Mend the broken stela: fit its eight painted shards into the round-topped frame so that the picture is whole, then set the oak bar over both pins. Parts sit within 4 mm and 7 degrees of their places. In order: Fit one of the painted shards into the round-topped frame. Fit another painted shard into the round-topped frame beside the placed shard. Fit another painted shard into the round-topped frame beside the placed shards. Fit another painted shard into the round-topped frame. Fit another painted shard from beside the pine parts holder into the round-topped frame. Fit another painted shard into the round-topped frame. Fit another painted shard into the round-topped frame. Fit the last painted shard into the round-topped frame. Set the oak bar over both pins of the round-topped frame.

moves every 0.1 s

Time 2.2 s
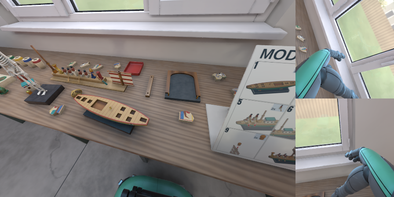C551 R590498305464571560561470573096t515488623i521606624m504606625r487607622l472604602e629539219 L460482336573505568566469432096t515512623i524395624m506394625r490460566l478461559e393540274

R514501477491495474500
R511501476490494475500
R509502474489493476500
R507502472489492476500
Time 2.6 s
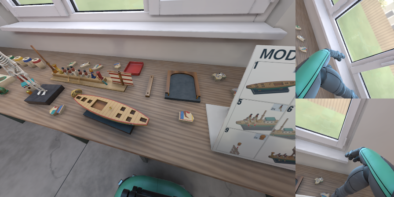C551 R596500294490588546541462583096t515488623i521606624m504606625r487607622l472604602e629533215 L460482336573505569566469432096t515512623i524395624m506394625r490460566l478461559e393540274

R505505471488492476500
R504509470488491477500e501490478
R504515476491492482500e499483448
R503519485494495490500e490471422
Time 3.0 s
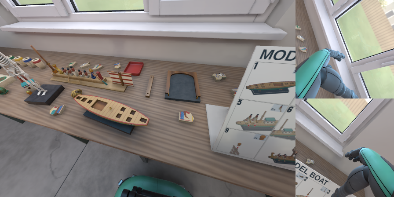C551 R600504282515594532518466592096t515488623i521606624m504606625r487607622l472604602e630528202 L460482336573505568566469432096t515512623i524395624m506394625r490460566l478461559e393540274

R501516492497498496500e486474435
hold
R500501501
hold
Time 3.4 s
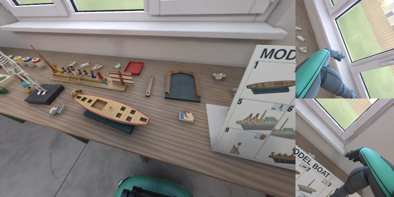C551 R600508280518594529515468594096t515488623i521606624m504606625r487607622l472604602e626522186 L460482336573505569566469432096t515512623i524395624m506394625r490460566l478461559e393540274

hold
B499501496
B498502486
B497505472
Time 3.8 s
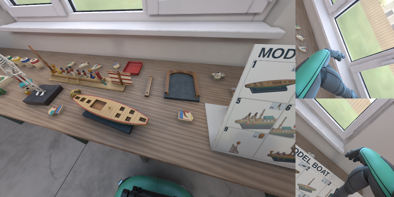C551 R600508280518594529515468594096t515488623i521606624m504606625r487607622l472604602e626521186 L460482336573505568566469432096t515512623i524395624m506394625r490460566l478461559e393540274

B496508458
B494510446
B493511437
B492512431
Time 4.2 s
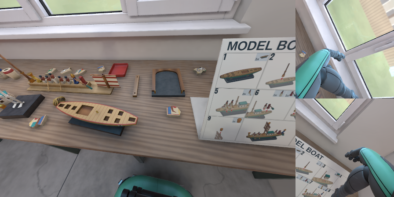C551 R600508280518594529515468594096t515488623i521606624m504606625r487607622l472604602e626521186 L460482336573505568566469432096t515512623i524395624m506394625r490460566l478461559e393540274

B492513427
B492513426
R499500500 B492513427
B492512432
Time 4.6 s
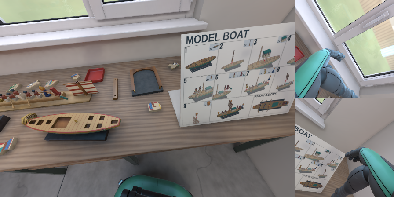C551 R600508280518594529515468594096t515488623i521606624m504606625r487607622l472604602e626521186 L460482336573505569566469432096t515512623i524395624m506394625r490460566l478461559e393540274

B493511440
B494509450
B496507461
B497504475
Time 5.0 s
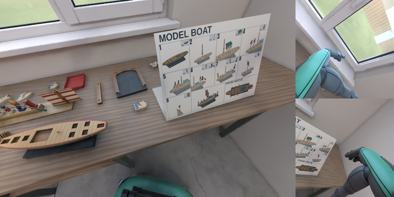C551 R600508280518594529515468593096t515488623i521606624m504606625r487607622l472604602e626522186 L460482336573505569566469432096t515512623i524395624m506394625r490460566l478461559e393540274

B499502489
hold
hold
hold
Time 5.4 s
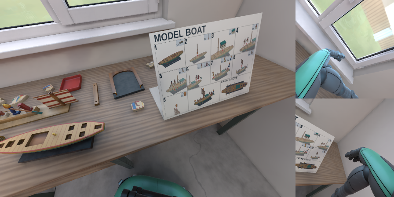C551 R600508280518594529515468594096t515488623i521606624m504606625r487607622l472604602e626521186 L460482336573505569566469432096t515512623i524395624m506394625r490460566l478461559e393540274

hold
L489507501499499502500t500499500i500501500m500501500
L476515504498498505500
L464522507495497511500
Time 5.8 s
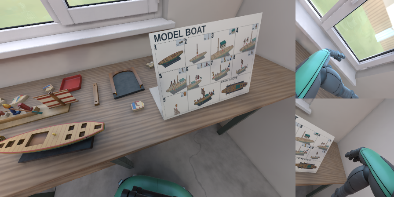C551 R600508280518594529515468594096t515488623i521606624m504606625r487607622l472604602e626521186 L456484337572507569568470433096t515512623i524395624m506394625r490460566l478461559e389542270

L457525508491496516500
L455527509488495520500
L456527509486494523500
L457526508485493525500
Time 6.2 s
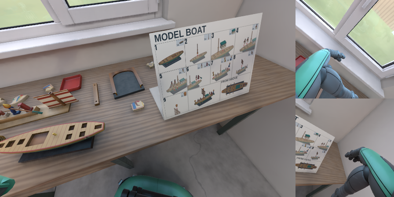C551 R600508280518594529515468594096t515488623i521606624m504606625r487607622l472604602e626521186 L436498341560539570579482442096t515511623i524396624m506395625r490460566l478461559e382539258

L457526506485493525500
L458526504485493525500
L458526503485493526500
L459526502485493526500
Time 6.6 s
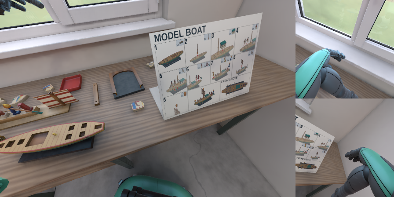C551 R600508280518594529515468594096t515488623i521606624m504606625r487607622l472604602e626521186 L416511342532572562588502452096t515511623i524396624m506395625r490460566l478461559e380534254

L459526501486494526500
L461526499488499526500
L462525497489505527500
L463524495489509527500e492462451
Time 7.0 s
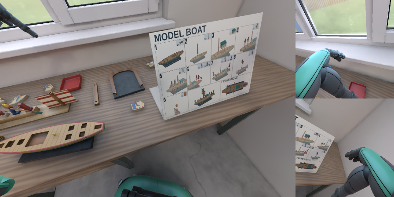C551 R600508280518594529515468594096t515488623i521606624m504606625r487607622l472604602e626521186 L397523341499588547583527450096t515511623i524396624m506395625r490460566l478461559e377527243

L462525494490511525500e497464450
L459528493491514521500
L456530492492515517500
L455531491493516513500
